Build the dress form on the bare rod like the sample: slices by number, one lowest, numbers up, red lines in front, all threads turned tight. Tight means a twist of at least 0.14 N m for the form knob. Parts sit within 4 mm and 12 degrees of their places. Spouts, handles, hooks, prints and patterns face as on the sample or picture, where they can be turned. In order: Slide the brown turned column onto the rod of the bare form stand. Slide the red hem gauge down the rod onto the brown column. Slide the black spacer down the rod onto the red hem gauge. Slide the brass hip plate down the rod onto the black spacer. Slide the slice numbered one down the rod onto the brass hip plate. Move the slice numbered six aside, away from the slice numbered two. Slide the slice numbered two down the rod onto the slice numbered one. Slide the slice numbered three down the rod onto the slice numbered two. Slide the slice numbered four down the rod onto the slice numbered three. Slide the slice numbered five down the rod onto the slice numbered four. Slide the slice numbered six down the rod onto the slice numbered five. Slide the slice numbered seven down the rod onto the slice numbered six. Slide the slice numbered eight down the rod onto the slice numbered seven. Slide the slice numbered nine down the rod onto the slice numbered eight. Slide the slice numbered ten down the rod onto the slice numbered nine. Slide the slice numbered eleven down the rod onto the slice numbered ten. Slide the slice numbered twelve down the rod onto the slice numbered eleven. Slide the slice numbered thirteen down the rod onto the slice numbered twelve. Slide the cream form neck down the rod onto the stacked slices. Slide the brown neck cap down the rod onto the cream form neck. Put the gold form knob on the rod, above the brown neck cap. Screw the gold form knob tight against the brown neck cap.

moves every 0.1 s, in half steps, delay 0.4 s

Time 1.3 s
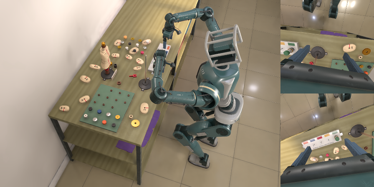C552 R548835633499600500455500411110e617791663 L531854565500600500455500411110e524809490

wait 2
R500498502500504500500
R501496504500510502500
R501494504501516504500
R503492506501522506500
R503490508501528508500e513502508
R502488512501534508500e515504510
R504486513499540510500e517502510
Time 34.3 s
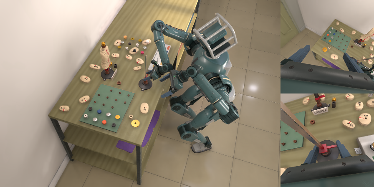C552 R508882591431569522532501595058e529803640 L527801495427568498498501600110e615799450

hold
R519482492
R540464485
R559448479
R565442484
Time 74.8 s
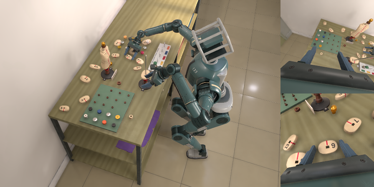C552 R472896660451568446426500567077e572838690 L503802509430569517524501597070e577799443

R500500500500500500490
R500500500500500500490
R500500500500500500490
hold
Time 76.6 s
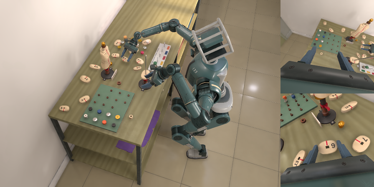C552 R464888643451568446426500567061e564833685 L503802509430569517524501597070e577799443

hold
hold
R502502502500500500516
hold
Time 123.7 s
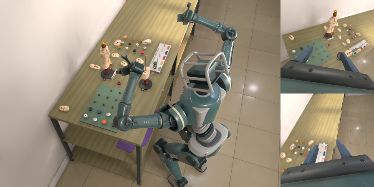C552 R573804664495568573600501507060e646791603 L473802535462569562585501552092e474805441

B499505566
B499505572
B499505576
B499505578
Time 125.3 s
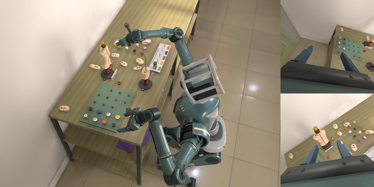C552 R462804600447568551570501572060e557791604 L474802436430569520528501596092e537805369

B501501519
B502501533
B502502544
B502503553
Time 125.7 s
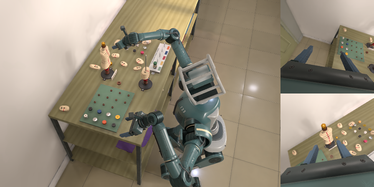C552 R457805594445568549567501575060e551791601 L476802431430569517524501597092e544805365

B502504562
B503504569
B503505574
B503505578
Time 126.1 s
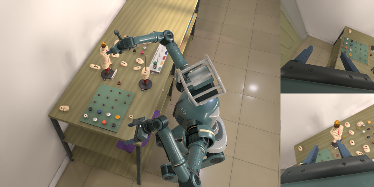C552 R446805579440568543558501581060e540791597 L482802419428569510514501599092e554805361

L500500500 B503505579
B503504579
B503504578
B503504574
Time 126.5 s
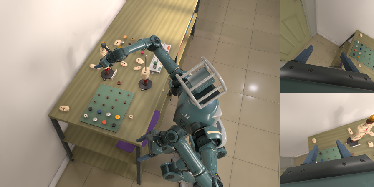C552 R429805545433568529540501591060e518791583 L497802396428569495493501600092e578805354

B503504568
B502504562
B502503553
B502502544
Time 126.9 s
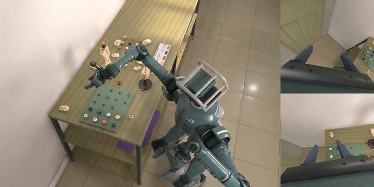C552 R418805503428568513518501598060e496791561 L519802374431569478470501595092e608805353

B501502533
B501502522
B500501510
hold
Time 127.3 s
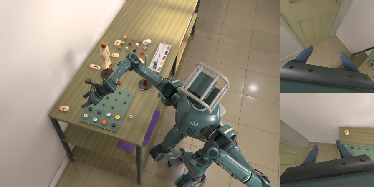C552 R417804471426568500500500600060e483791541 L539802362436569466454501589092e632805357

hold
hold
hold
hold
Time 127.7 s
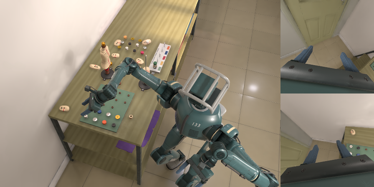C552 R418804461427568496495500600060e479791532 L546802359438569463449501586092e641805360

hold
R481524520
R462552542
R446570558
R442572561
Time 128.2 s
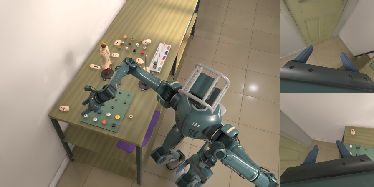C552 R418804462427568496495501600060e479791533 L546802359438569463449501586092e641805360

R440574561500502500500
R438574561
R438574561500504500500e498538530
R438574563500506500500e501532526
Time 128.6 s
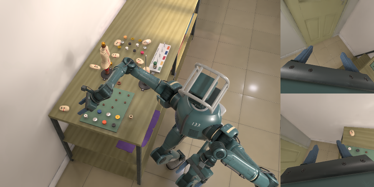C552 R409815471427568496495501600060e477797539 L546802359438569463449501586092e641805360

R438574563e497536522
R438574563500504500500e495546520
R442574563500506500500
R443574565500506502500
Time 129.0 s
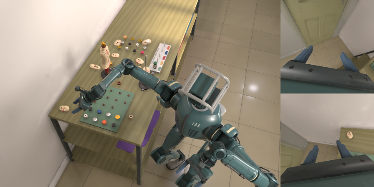C552 R396831483427568497497501600060e476807547 L546802359438569463449501586092e641805360

R447572568500506502500
R449574570500506500500
R451574568500506500500
R455576571
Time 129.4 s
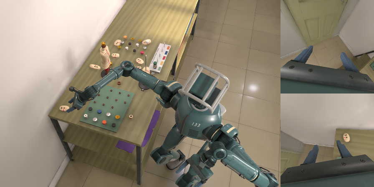C552 R383847497427568500501501600060e475815551 L546802359438569463449501586092e641805360

R459576571500504500500
R465574570500504500500
R471566557
R476560547
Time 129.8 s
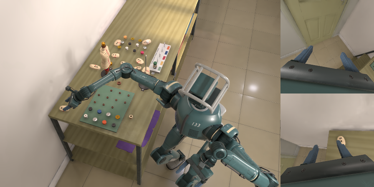C552 R371863511427568503505501600060e474821552 L546802359438569463449501586092e641805360

R482550530
R488540517500502500500
R493522505
hold
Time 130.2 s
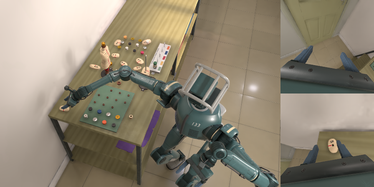C552 R364878525427568505507501600060e473827551 L546802359438569463449501586092e641805360

hold
R494518501
R488536502
R486542500
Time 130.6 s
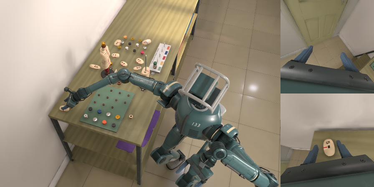C552 R362885528427568505508501600060e472830548 L546802359438569463449501586092e641805360

R490534501
R494526501
R498518500
R500510500
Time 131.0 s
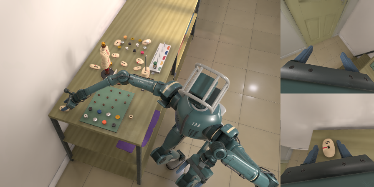C552 R360890528427568505508501600060e470831545 L546802359438569463449501586092e641805360

hold
hold
hold
R500500500500500500460
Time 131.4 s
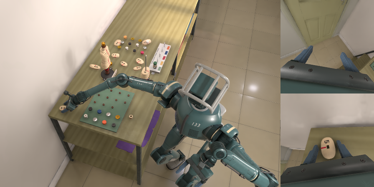C552 R359896528427568505508501600060e469835542 L546802359438569463449501586092e641805360

R500500500500500500460
R500500500500500500460
R500500500500500500460
R500500500500500500490
R500500500500500500490
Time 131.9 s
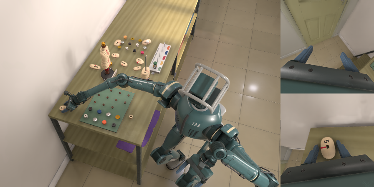C552 R359896528427568505508501600053e469835542 L546802359438569463449501586092e641805360

R500500500500500500490
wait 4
R500472500
R502444496500498500500
R515426480500494500500
R530424457500488500500
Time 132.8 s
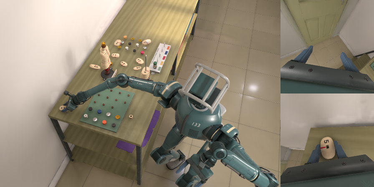C552 R359896528427568505508501600044e469835542 L546802359438569463449501586092e641805360

R542426441500484500500
R549432432500480500500
R551436428500480500500
R554438426500480500500
